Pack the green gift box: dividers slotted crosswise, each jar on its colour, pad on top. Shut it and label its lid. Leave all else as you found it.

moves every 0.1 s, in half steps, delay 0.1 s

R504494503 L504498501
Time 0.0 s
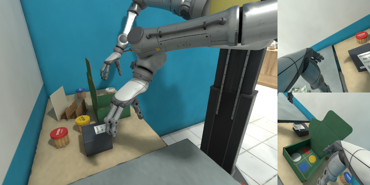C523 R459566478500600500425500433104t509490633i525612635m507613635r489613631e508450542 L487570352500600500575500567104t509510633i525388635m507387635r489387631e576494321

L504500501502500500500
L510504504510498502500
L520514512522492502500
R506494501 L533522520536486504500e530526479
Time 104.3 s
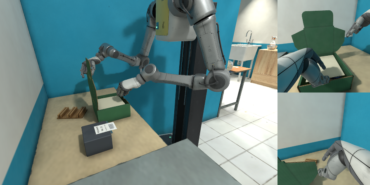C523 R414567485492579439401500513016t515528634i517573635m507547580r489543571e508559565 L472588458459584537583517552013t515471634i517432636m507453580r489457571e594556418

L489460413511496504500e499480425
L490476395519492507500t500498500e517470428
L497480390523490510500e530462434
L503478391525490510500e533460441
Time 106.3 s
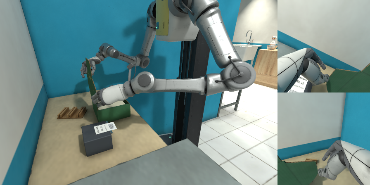C523 R415567485492579439401500513016t515528634i516573635m507547580r489543571e508559565 L453568399436547561569500572009t516467634i517432636m507453580r489457571e590544383

R514506476
R514506476
R514506476e500500490
R512506480e494498499 L499498504
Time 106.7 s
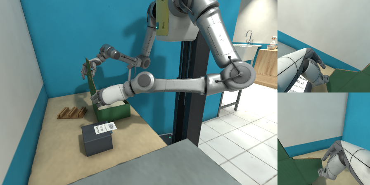C523 R417568480492579439401500513016t515528634i516573635m507547580r489543571e510560561 L453568399436547561569500572013t515470634i517429636m507453580r489457571e590544383

R506502489e494498501 L495500515
Re498500502 L492502525
L489504529
L489504530
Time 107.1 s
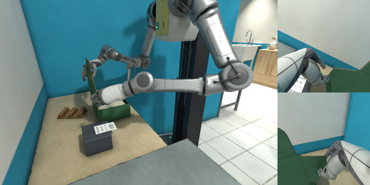C523 R418569476492579439401500513016t515528634i516573635m507547580r489543571e509560561 L452568402436547561569500572013t515470634i517429636m507453580r489457571e589545385

L491504529
L491504527
hold
L501498506
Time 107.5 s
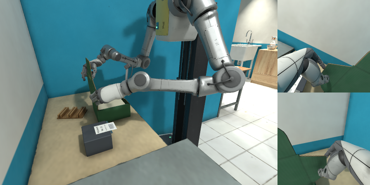C523 R418569477492579439401500513016t515528634i516573635m507547580r489543571e509560561 L449570407436547561569500572013t515470634i517429636m507453580r489457571e586549390

L502498502
hold
Rt500502500i500499500 Lt501498500i500503500
Rt501505500i500496500 Lt501494500i500506500
Rt501505500i500496500 Li500506500
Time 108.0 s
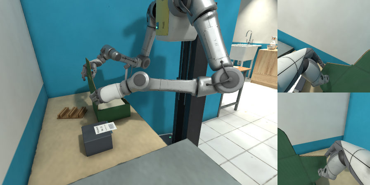C523 R418569477492579439401500513015t515529634i516573635m507547580r489543571e509560561 L449570408436547561569500572011t515469634i517430636m507453580r489457571e586549390

Rt501505500i500495500 Lt501495500i501506500
Rt501504500i501495500 Lt501496500i501506500
Rt501504500i501495500 Lt501496500i501506500
Rt501504500i501495500 Lt501496500i501506500
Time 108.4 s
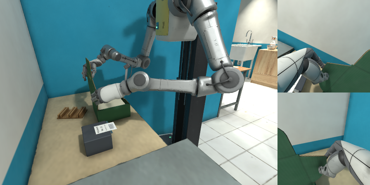C523 R418569477492579439401500513006t516535634i517567635m507547580r489543571e509560561 L449570408436547561569500572001t516462634i518438636m507453580r489457571e586549390

Rt501504500i500495500 Lt501496500i501506499
Rt501504500i500495500 Lt501496500i500504499
Rt500504500i500495500 Lt500497499i500504499
Rt501504500i501495500 Lt501492497i501509497m500500498r500500498
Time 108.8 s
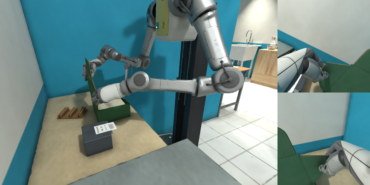C523 R418569477492579439401500513000t517539634i517561636m507547580r489543571e509560561 L449570408436547561569500572000t517460635i518443636m507453580r489457571e586549390

Rt500499500i501495500 Lt501487495i502515494m500500496r500500497
Rt501505498i501495498r500500499 Lt501485495r500500497
Rt501511496i501490495m500500497r500500497 Lt501485495i502513495m500500497r500500497
R504498503500502502500t502517494i502488494 L504498503t501485495m500500497r500500497
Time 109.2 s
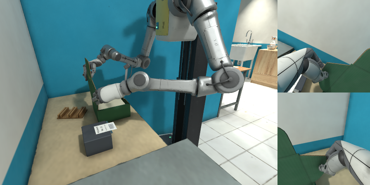C523 R418569477492579439401500513000t517540634i518557636m507547580r489543571e509560561 L449570408436547561569500572000t517459634i518445635m507453577r489457568e586549390

R513498506496506501500t502515495m500500496r500500497e513504504 L513498506500496500500t501485495m500500497r500500497
R525498508492510501500t501514495m500500497r500500497e524506512 L522500512500490500500t501486495m500500497r500500497
R533498510491512503500t501513496m500500497r500500497e534506514 L527500519500486500500t501486495m500500497r500499497
R539498507489514504500t501513496m500500497r500500497e546508506 L528498525498484500500t501486495m500500497r500499497
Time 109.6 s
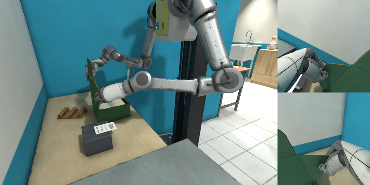C523 R421570477488577437402500519000t517542634i518557635m507547575r489543567e512561562 L452570409434547558566500575000t517459634i518445635m507453573r489456564e589551394

R542498501487516504500t501512496m500500497r500501497e550510503 L529500533500482500500t501486495m500500497
R545502496485516503500t501511496i502487495m500500497r500501497e548508502 L528500539500482502500t501487495i503514494m500499497r500499498
R546504490485516503500t500509497m500500497r500501497e549506500 L524502547500482502500t501488496i503515494e518518607
R549506484487514504500t500508497m500500497e547504498 L520504550502482500500t500489496m500499498r499498499e513510600
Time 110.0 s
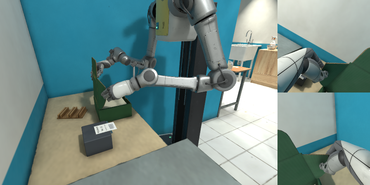C523 R430570478478570433405499531000t518545633i518560636m507547571r489544563e523562564 L458570415426547548555500583000t517457633i519443636m507452569r489455561e595555414

R548510480487514504500t500507497m500501497r500501498e545504496 L515506551502484500500t500490497e510506595
R545514477487514504500t500506498e540504495 L514510549500484500500t500490497e507502589
R540518479489512502500t500507497r500502499e531502499 L510514544500486500500t500489496e507498576
R536520482491510503500t500508497e524500504 L509518540500490500500t501487495e507494564
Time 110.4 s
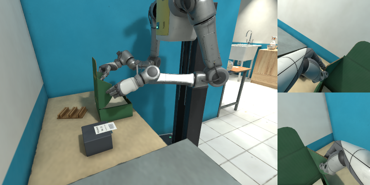C523 R439571475467563430409499541000t518544633i517559635m507548568r489546560e533563564 L462571424421547538543500590000t517459634i519443636m507452567r489453560e598556434

R529522483493508503500t500509497e520500501 L506518536502492500500t501486495e504494556
R523520484494506501500t500510497e517502497 L503518531502494500500t501485495e500496549
R515516484t500510497i503484494e509502497 L496512522t501484495e497498526
Rt500509497 Lt502483494i501516494e496502501
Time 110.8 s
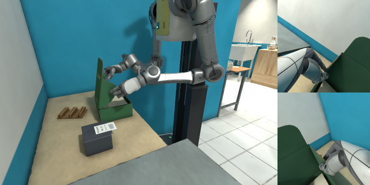C523 R444573474460559430413499548000t517543633i517561636m507548568r489547560e538563564 L464574429418547532536501593000t516462635i519442636m507452567r488453560e600555448

Rt500509497 Lt502483494
Rt500509497
Rt500509497 Lt502483495
R502510486498496498500t500508497 Lt502483495
